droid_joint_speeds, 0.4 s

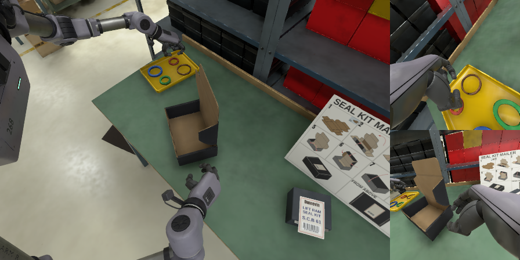R joints -3 23 95 -102 61 165, 432 -149 177, -13 70 -70, 96 28 10, 29, tips 15 25 124, 23 70 125, 5 69 125, -13 69 122, -33 70 109. L joints 3 48 70 -117 42 158, 497 507 100, 4 0 -100, -100 0 -4, 14, tips 15 -26 108, 23 -67 109, 5 -44 75, -11 -40 66, -27 -38 60. Torso joints 617. Base. Camera 400 -399 841, 9 52 -85, 96 -27 -6

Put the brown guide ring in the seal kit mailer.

[0.00, -0.01, 0.00, -0.01, 0.00, 0.00, 0.69, 0.000, 0.000, 0.000, 0.000, 0.000, 0.000, 0.000, 0.000, 0.000, 0.000, 0.000, 0.000, 0.000, 0.000, 0.000, 0.17, -0.34, -0.62, 0.18, -0.26, -0.68, 0.86, 0.000, 0.000, 0.000, 0.000, 0.000, 0.000, 0.000, 0.000, 0.000, 0.000, 0.000, 0.000, 0.000, 0.000, 0.000, 0.000, 0.000, 0.000, 0.000]
